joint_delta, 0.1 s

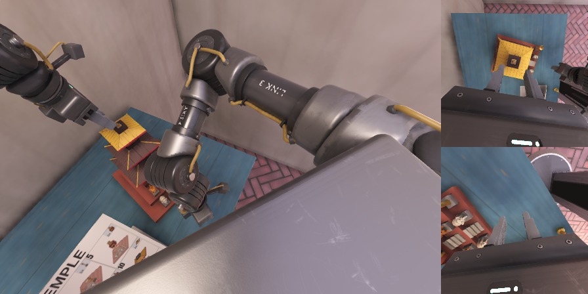R joints 84 -8 -123 123 -66 -22 120, 279 -40 83, -1 0 -100, -99 -15 1, 35. L joints 116 23 -108 111 -57 13 -66, 517 78 350, 11 -29 -95, -92 -39 1, 40. Torso joints 836. Base. Camera 118 -34 716, 47 -24 -85, -46 -89 0

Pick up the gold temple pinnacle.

R501497500501498500504500 L502503501507499497505500 B476499545
